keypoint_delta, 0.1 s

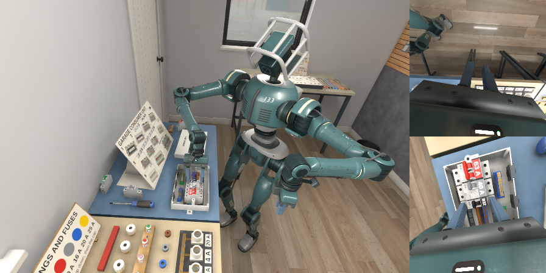R 2 765 722, -1 94 -35, -100 0 2, 54. L 314 651 493, 1 100 0, -19 0 -98, 22. Base. Camera 847, 4 58 81, 100 -6 0

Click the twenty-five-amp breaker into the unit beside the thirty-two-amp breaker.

R501472500508501501490500502 L500500500 B500500500
